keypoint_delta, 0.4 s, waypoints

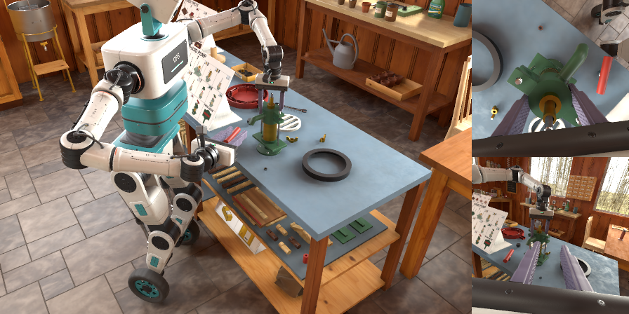R -5 700 1087, 46 14 88, 89 0 -46, 40. L 136 859 1481, 0 100 0, -98 0 22, 70. Base. Camera 1037, -1 59 81, 100 1 0

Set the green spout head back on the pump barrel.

R499500500501500500501499499 L500498502510500495491500503 B500500500
